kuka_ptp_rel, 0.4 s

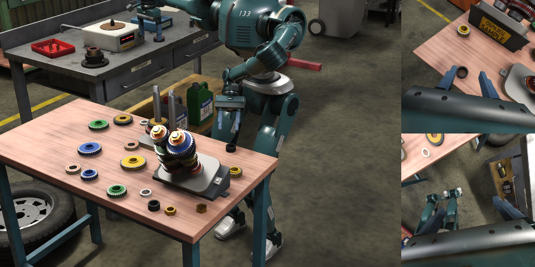R joints 109 89 -81 132 -70 110 -133, 279 -348 302, -1 0 -100, 0 -100 0, 110. L joints 93 30 -131 133 -140 100 152, 373 218 85, 55 44 -71, 63 -78 0, 52. Torso joints 415. Base. Camera 1636 1449 985, -60 -66 -46, -73 68 -2

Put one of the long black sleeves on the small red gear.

L: PTP_REL {A1 -1.78, A2 1.30, A3 -2.21, A4 -0.69, A5 -3.25, A6 -1.06, A7 0.92}
